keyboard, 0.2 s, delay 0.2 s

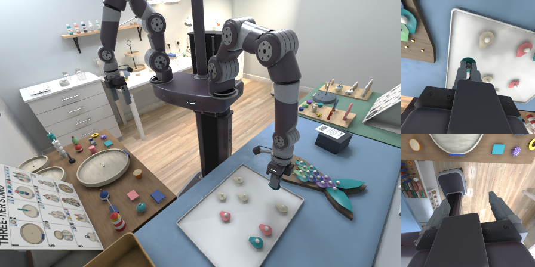R -434 390 884, 0 100 0, -83 0 56, 94. L 247 611 489, -1 100 -1, -69 -1 -72, 12. Base. Camera 1489, -4 58 81, 100 8 0

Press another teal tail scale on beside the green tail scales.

L> d35 w29 x12
